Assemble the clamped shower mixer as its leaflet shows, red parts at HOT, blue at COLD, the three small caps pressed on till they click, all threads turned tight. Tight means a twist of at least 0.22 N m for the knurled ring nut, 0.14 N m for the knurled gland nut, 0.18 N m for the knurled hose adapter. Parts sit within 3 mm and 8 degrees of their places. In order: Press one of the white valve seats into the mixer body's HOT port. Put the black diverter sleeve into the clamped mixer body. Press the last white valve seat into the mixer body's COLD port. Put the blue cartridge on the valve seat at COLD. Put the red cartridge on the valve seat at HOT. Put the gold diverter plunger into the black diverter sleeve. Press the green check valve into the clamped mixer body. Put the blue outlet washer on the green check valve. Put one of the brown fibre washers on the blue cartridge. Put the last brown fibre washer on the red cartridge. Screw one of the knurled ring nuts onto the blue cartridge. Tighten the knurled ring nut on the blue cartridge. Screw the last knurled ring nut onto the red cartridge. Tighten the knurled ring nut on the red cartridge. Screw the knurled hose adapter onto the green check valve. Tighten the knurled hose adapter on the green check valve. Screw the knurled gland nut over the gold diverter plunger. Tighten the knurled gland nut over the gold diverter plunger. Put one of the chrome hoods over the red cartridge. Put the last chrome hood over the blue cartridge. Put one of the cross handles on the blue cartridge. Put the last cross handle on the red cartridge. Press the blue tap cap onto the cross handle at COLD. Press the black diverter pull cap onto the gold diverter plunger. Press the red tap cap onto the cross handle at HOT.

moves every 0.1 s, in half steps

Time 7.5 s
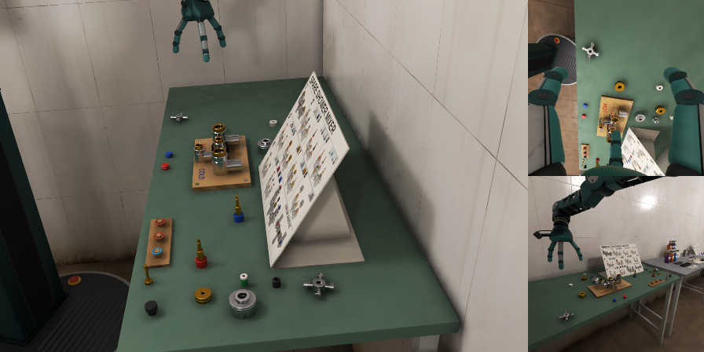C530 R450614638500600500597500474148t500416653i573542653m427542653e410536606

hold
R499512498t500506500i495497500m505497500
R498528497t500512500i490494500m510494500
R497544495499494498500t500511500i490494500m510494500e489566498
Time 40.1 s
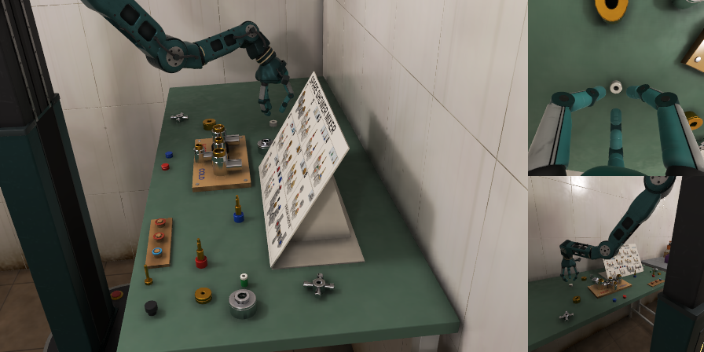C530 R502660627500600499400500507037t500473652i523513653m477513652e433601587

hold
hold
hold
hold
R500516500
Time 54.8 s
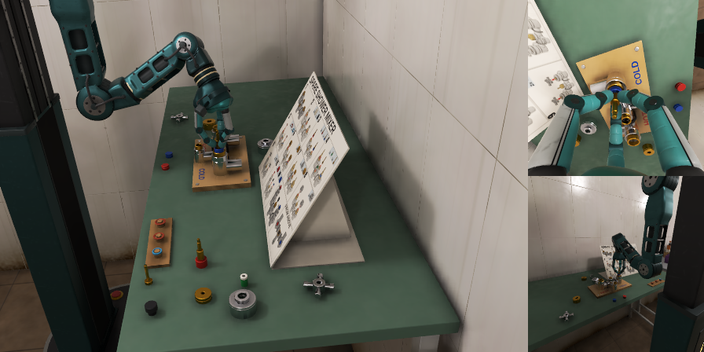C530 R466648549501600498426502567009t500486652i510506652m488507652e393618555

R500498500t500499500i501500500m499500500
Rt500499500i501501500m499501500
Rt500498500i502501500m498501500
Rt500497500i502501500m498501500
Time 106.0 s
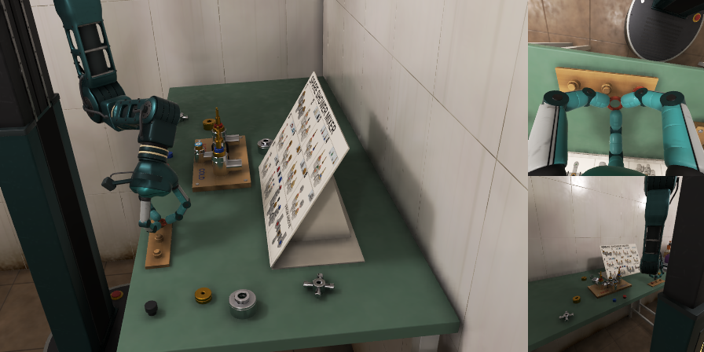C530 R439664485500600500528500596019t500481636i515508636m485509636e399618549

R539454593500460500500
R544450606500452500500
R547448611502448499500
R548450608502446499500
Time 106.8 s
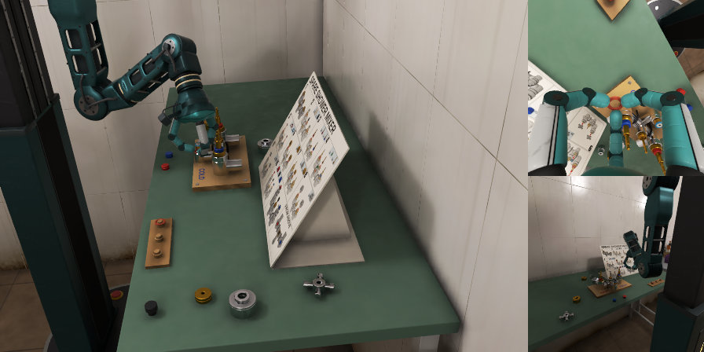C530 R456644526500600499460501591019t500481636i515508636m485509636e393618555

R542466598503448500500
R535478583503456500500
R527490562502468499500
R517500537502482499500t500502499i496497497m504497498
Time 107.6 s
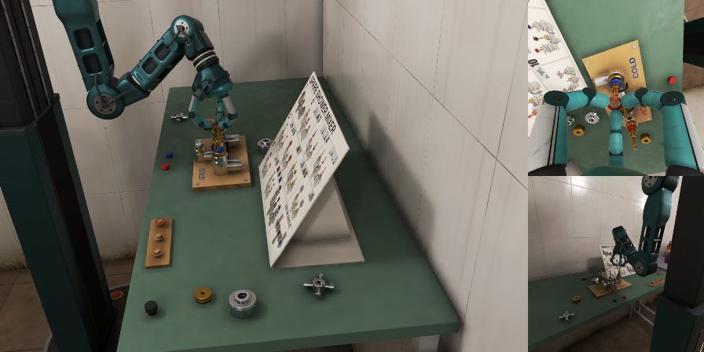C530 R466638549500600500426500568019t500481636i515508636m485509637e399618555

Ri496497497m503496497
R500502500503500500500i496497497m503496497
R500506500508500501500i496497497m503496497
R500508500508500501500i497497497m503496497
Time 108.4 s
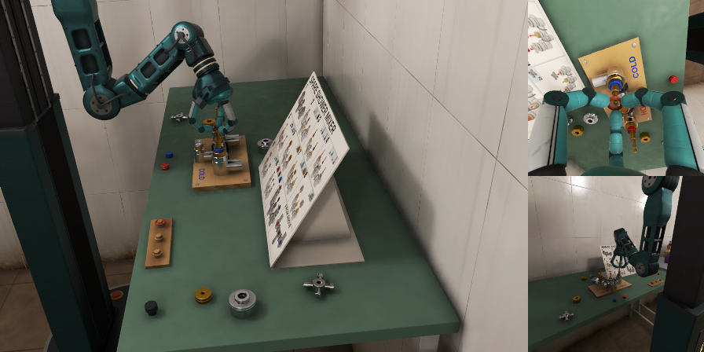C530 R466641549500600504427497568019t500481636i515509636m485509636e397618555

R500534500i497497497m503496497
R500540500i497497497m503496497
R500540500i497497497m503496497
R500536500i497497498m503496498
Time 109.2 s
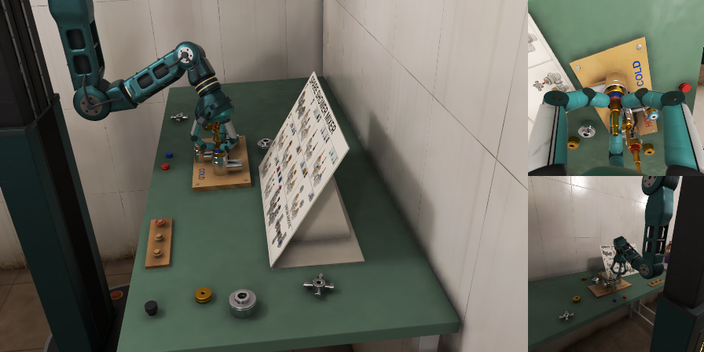C530 R466653549500600504426497568019t500481636i515509636m485509636e391618555

Ri497497498m503496497
Rt500503499i497497498m503496497
Rt500501500i498498499m502498499
Rt500500499i499500500m501500500
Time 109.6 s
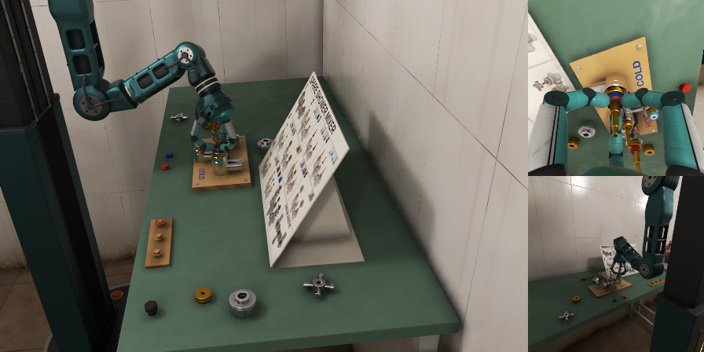C530 R466653549500600504426497568019t500481636i515509636m485509636e391618555

R500498500t500499500i501501500m499501500
Rt500498500i502501500m498501500
Rt500497500i503502500m497502500
Rt500493500i506504500m493504500
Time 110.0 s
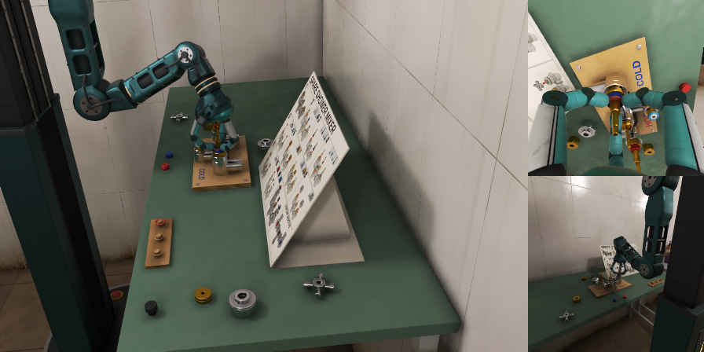C530 R466653549500600504426497568022t500479636i516509636m483510636e391618555

Rt500495500
hold
hold
Ri501501500
hold
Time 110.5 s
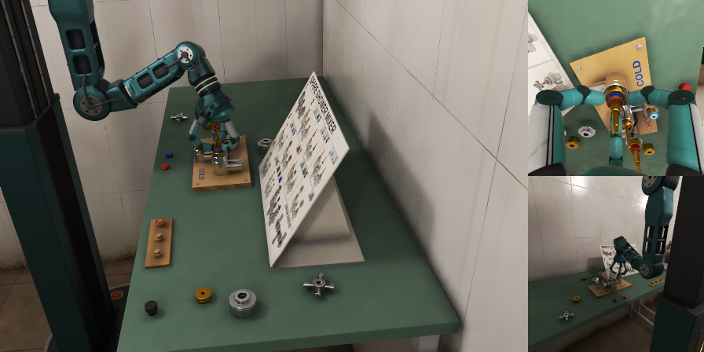C530 R466653549500600504426497568035t500474636i522513636m478513636e391618555

hold
hold
R500482500
R499462498
R497442492500504500500
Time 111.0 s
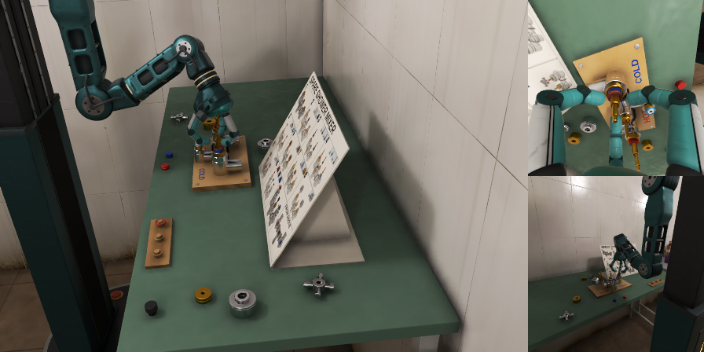C530 R465648549500600504427497568035t500474636i522513636m478513636e393618555

R491430484500510500500
R481442467498520501500
R472466446500530503500
R463498431500540503500
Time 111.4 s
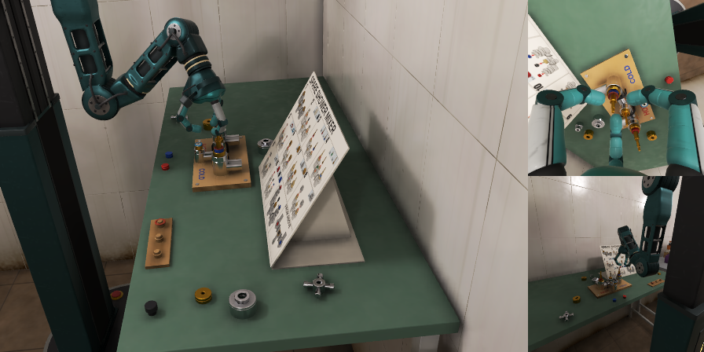C530 R461637540501600504440497580035t500474636i522513636m477513636e397618555

R458524420498548501500
R453538416497552502500
R455542416497552502500
R457544418496552501500
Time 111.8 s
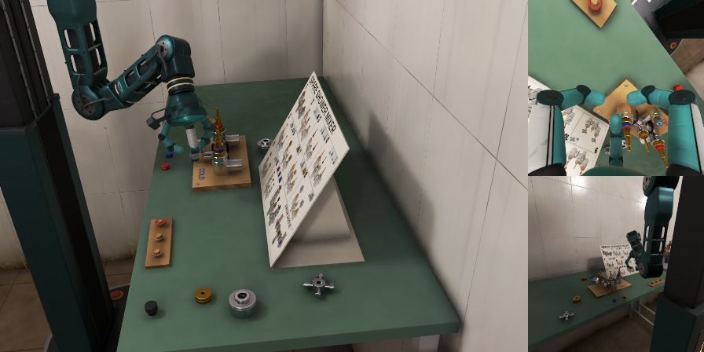C530 R451645522501600503474497597035t500474636i522513636m477513636e391618555

R455546416496552501500
R454546415497552502500
R454546415497552502500
R457544418497548502500
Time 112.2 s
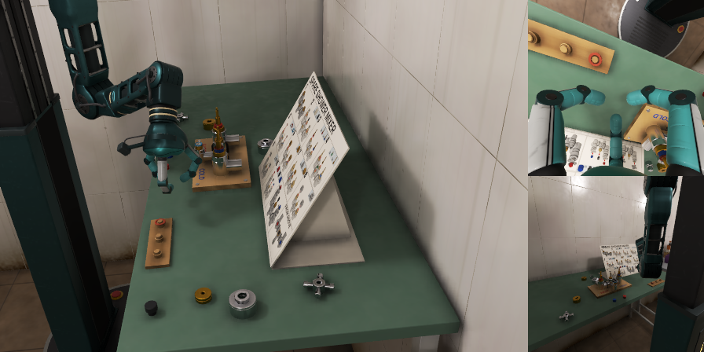C530 R441655504501600502513498599035t500474636i522513636m477513636e391618556

R461540425497544502500
R470530440497534502500
R481520459497522502500
R491510480
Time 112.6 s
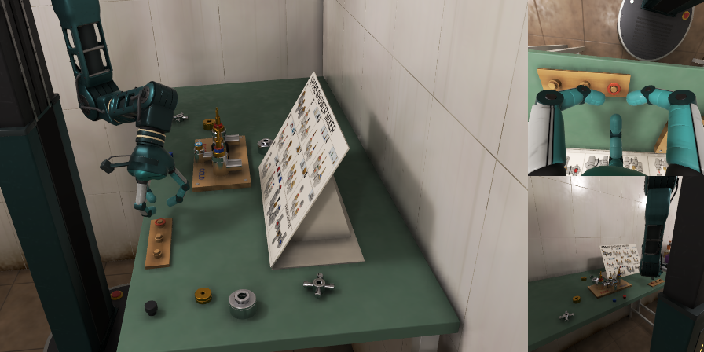C530 R435661493500600501534499594035t500474636i522513636m477513636e395618553

hold
R500500500
hold
R500504500
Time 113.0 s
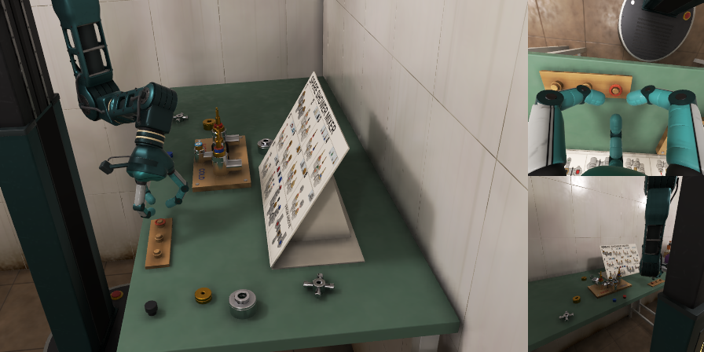C530 R435661492500600500534500594035t500474636i522513636m477513636e395618553

R500516500499502498500
R498528501
R498536501
R498538501
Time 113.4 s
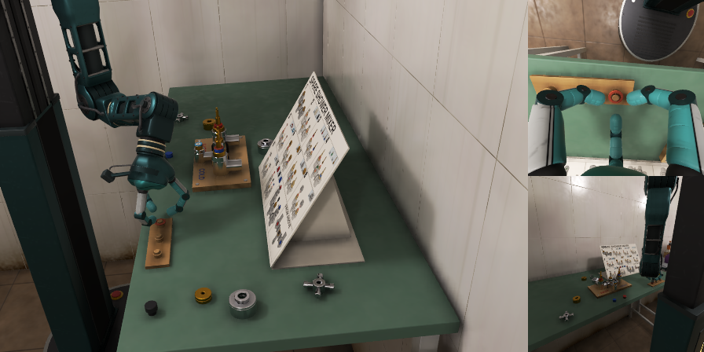C530 R435667492500600500534500594035t500474636i522513636m477513636e394618554

R500530500
R500520500
R500510500
hold
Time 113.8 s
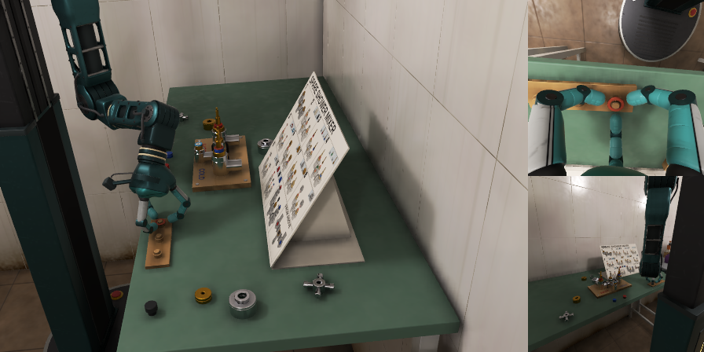C530 R435671492500600500535500594035t500474636i522513636m477513636e393618554

hold
Rt500503500i498499500m502499500
Rt500505500i496498500m504498500
hold
Rt500504500i496498500m504498500
Ri496498500m504498500
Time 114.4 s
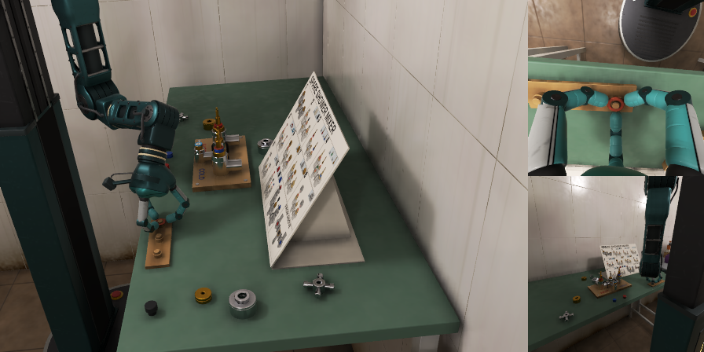C530 R435671492500600500535500594026t500479636i519511636m481511636e393618554

Rt500503500i496498500m504498500
Rt500503500i496498500m504498500
Rt500503500i496498500m504498500
Rt500499500i499500500m501500500
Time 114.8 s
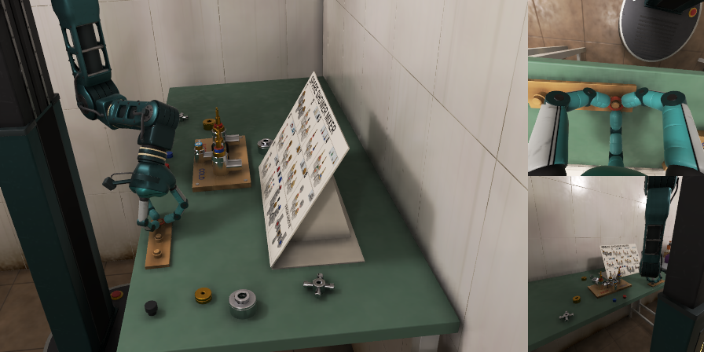C530 R435671492500600500534500594019t500482636i515509637m484509637e393618554

Rt500500499i497498498m503498498
R500500500t500502498i495497496m505497496
R501494502i496498497
R501486504500498500500m504498497
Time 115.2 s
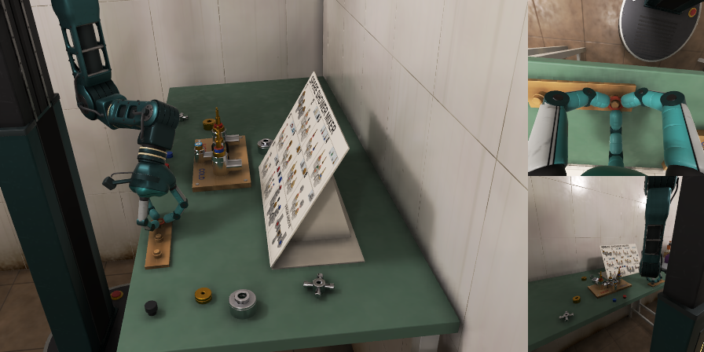C530 R435670493500600500535500594019t500481636i515509636m485509636e393618554

R502482506
R504482512500496500500
R509476526500490500500
R513470542500482500500
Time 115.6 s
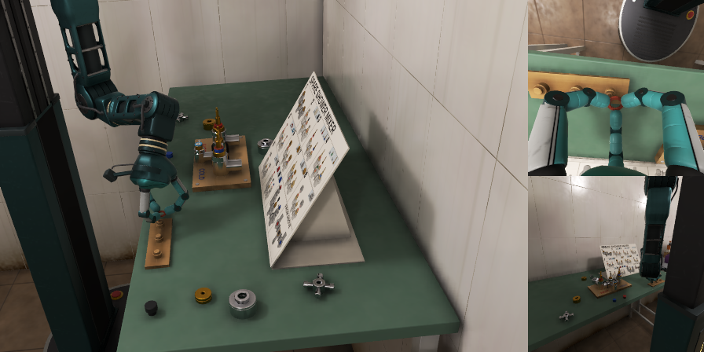C530 R436666496500600500531500595019t500481636i515509636m485509636e392618556

R520464567500470500500
R526462589500458500500
R529460600500450500500
R527460601502448499500
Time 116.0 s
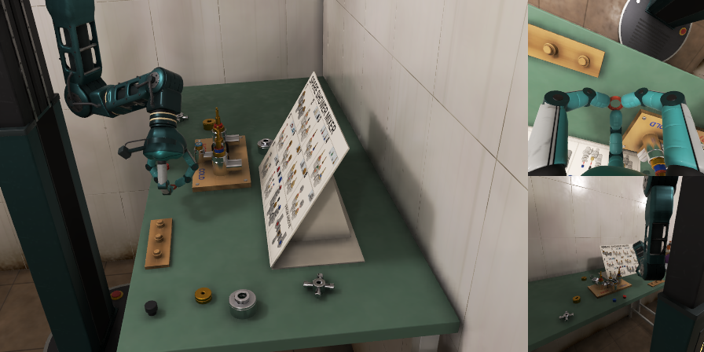C530 R441659510500600499507501600019t500481636i515509636m485509636e384617559

R528460598503448500500
R530462594503446500500
R528464591503446500500
R526464589503446500500
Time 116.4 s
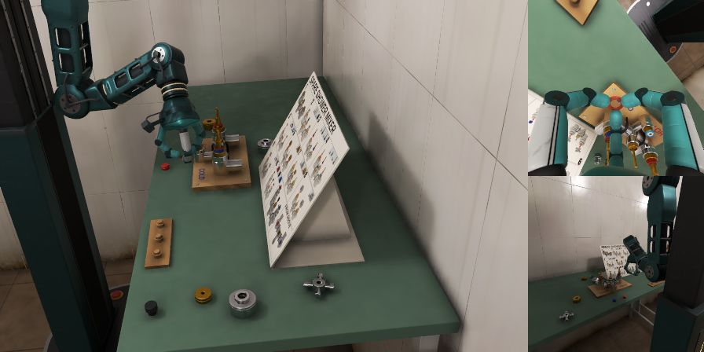C530 R447649533500600499463501593019t500481636i515509636m485509636e380617556

R526462589503446500500
R528464591503446500500
R529468592502446499500
R531472596502446499500m503498498
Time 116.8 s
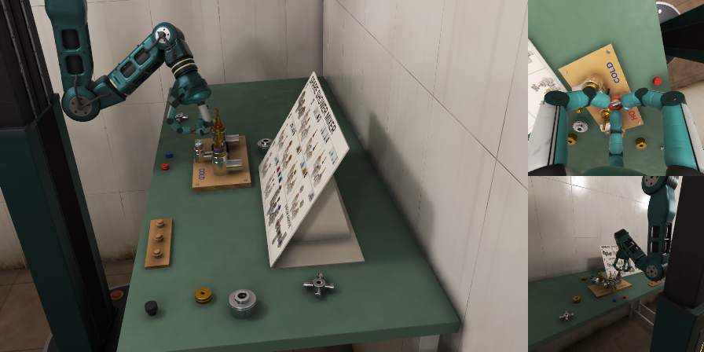C530 R453642553500600499430501571019t500481636i515509636m485509636e385618553

R532480600503446500500
R531486603503448500500
R531490603503452500500
R530492594503458500500
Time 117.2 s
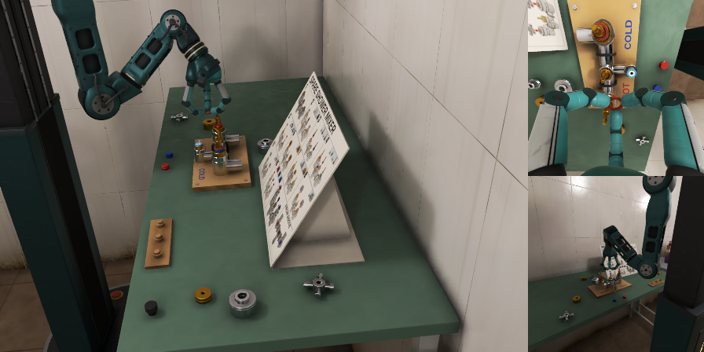C530 R459638574500600499408501540019t500481636i515509636m485509636e395618556

R523496574503468500500
R516500550502480499500
R509502526502490499500
hold
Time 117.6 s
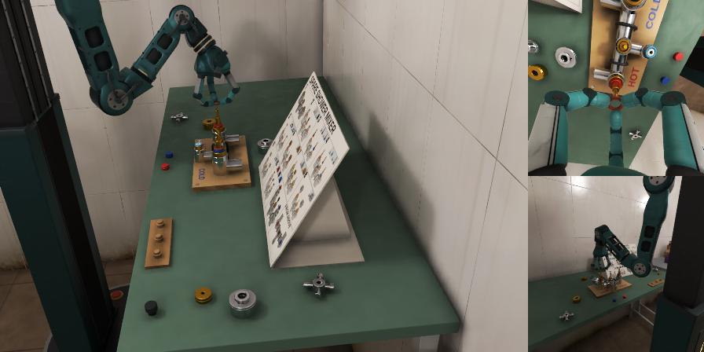C530 R463638586501600500403501524019t500481636i515509636m485509636e400618560

hold
hold
hold
R500504500498500501500
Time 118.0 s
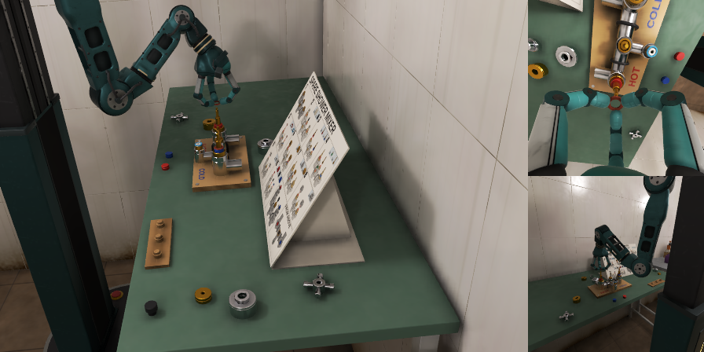C530 R463638586501600500403501524019t500481636i515509636m485509636e400618559

R499506498494500502500
R499508498
R500512500
R500516500
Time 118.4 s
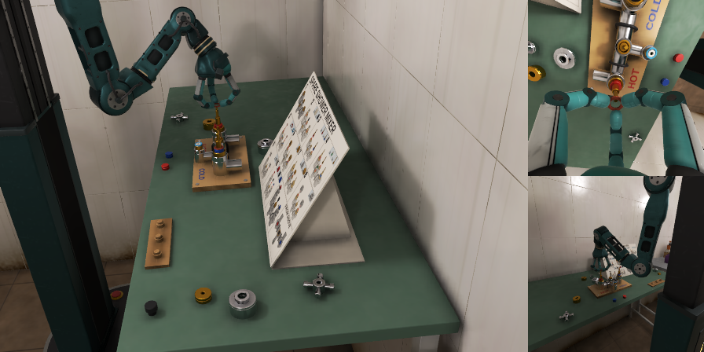C530 R463640586500600497403501524019t500481636i515509636m485509636e400618559

R500520500
R500528500
R500536500
R500540500t500503498i496497497m502498499
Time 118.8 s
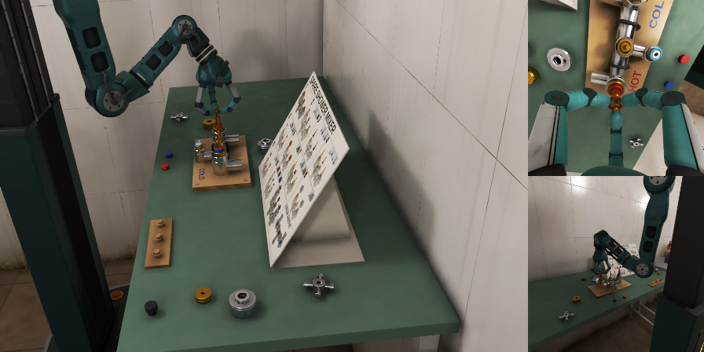C530 R463646586500600497403500524019t500481636i515509636m485509636e398618558

R500540500
R500530500
R499520498
R500510500
